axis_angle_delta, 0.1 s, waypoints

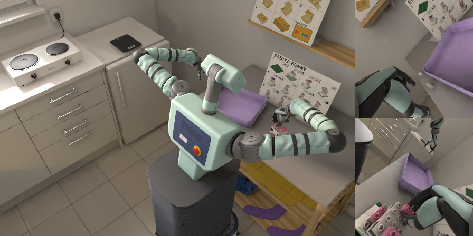R 461 -115 134, -1 -3 -100, 17 98 -3, 15, tips 13 24 104, 20 52 105, 5 51 106. L 431 420 161, -1 0 -100, -100 1 1, 35, tips 13 -6 105, 13 -70 105, 5 -36 63. Base. Camera -619 -704 1298, 42 58 -70, 78 -63 -5

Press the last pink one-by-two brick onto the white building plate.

right position: 0.1 -1.4 2.8; rotation: -0.49 -0.06 -0.87 0.5; gripper: 2.6; thumb: 0.0 -0.5 0.0; index: -0.1 0.6 0.0; middle: 0.0 0.6 0.0
left position: 6.0 0.1 -6.2; rotation: -0.03 -0.09 1.00 3.4; gripper: 2.9; thumb: 0.0 -0.5 0.0; index: 0.0 0.2 0.0; middle: 0.0 0.0 0.0
base: 0.0 0.0 0.0
